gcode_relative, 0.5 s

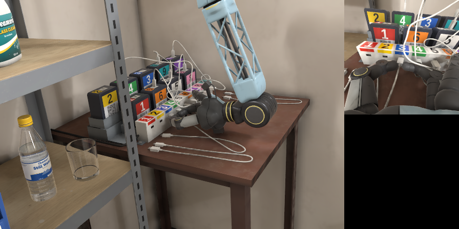R 677 -140 44, 98 -9 -20, -8 -100 3, 9, tips 0 -21 158, 30 126 156, 0 11 158, -30 125 157. Base. Camera 192 822 484, 43 -82 -37, -90 -43 -9

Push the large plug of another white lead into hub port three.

G91 G1 X1.6 Y-0.7 Z-0.1 A0.0 B0.0 C0.0 S0.0
M100 (thumb) 0.0 -6.0 2.9
M100 (middle) 0.0 3.6 2.2
